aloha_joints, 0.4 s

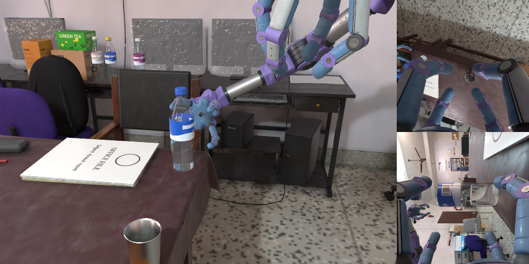R joints 3 47 47 -55 90 -98, 563 -576 873, 76 64 0, -46 54 -70, 160, tips 0 -90 179, 89 0 179, 0 90 179, -90 0 179. L joints 84 -17 33 80 -155 12, 737 -23 1208, -5 -25 -97, -22 95 -23, 60, tips 0 40 179, 40 0 179, 0 -40 179, -40 0 179. Camera 1147 317 1307, -52 -76 -39, -82 57 -1
[1.464, -0.301, 0.583, 1.398, -2.699, 0.202, 0.30, 0.000, 0.040, 0.179, 0.040, 0.000, 0.179, 0.000, -0.040, 0.179, -0.040, 0.000, 0.179, 0.045, 0.819, 0.812, -0.964, 1.577, -1.717, 0.82, 0.000, -0.090, 0.179, 0.089, 0.000, 0.179, 0.000, 0.090, 0.179, -0.090, 0.000, 0.179]

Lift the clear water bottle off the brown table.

[1.461, -0.303, 0.590, 1.397, -2.706, -0.378, 0.30, 0.000, 0.039, 0.179, 0.040, 0.000, 0.179, 0.000, -0.040, 0.179, -0.040, 0.000, 0.179, 0.103, 0.774, 0.824, -1.010, 1.520, -1.666, 0.82, 0.000, -0.090, 0.179, 0.090, 0.000, 0.179, 0.000, 0.090, 0.179, -0.090, 0.000, 0.179]
